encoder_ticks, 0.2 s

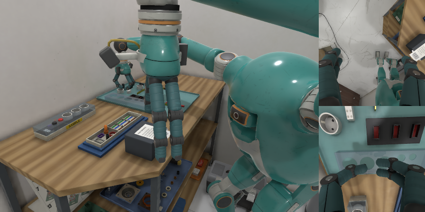R joints 105 95 -77 78 103 -89 -133, 527 -507 71, -2 1 -100, -77 63 2, 16, tips 0 -17 129, 12 16 130, -12 16 130. L joints 156 75 -102 83 -59 103 -51, 522 263 288, 0 0 -100, 0 -100 0, 126, tips 0 75 145, 12 -74 147, -12 -74 147. Torso joints 354. Base. Camera 593 555 462, -22 -88 -42, -97 23 3
3241,3126,1173,2932,3219,1040,534,16,0,-17,129,12,16,130,-12,16,130,3819,2900,892,2995,1371,3223,1471,126,0,75,145,12,-74,147,-12,-74,147,354,0,0,2048

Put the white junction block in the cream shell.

3221,3149,1177,2908,3221,1050,486,16,0,-17,129,12,16,131,-12,16,131,3819,2899,892,2994,1371,3223,1471,126,0,75,145,12,-74,147,-12,-74,147,354,0,0,2048
